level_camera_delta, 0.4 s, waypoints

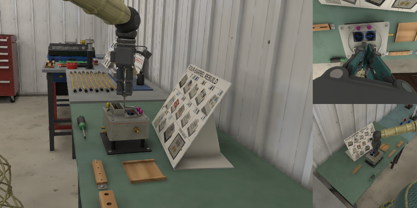R -97 221 1003, -1 100 0, -5 0 -100, 3. Base. Camera 413, 1 26 97, 100 -6 0

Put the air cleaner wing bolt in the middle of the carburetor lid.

R501501501499602500497 B500500500
